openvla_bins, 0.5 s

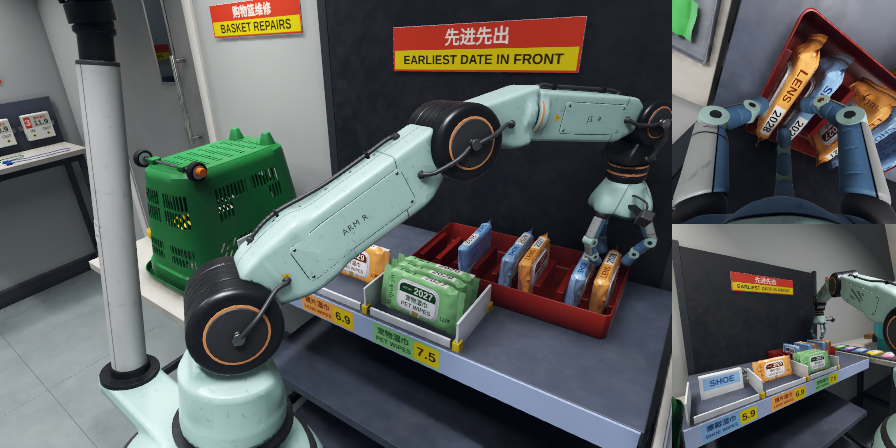R 506 56 815, 8 90 43, -77 -21 60, 42, tips 0 -29 147, 25 14 146, -25 15 146. Base. Camera 556, -8 -90 -43

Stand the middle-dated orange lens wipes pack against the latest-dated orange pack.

130 156 142 128 128 128 76 128 128 128 128 128 128 128 128 128 128 128 128
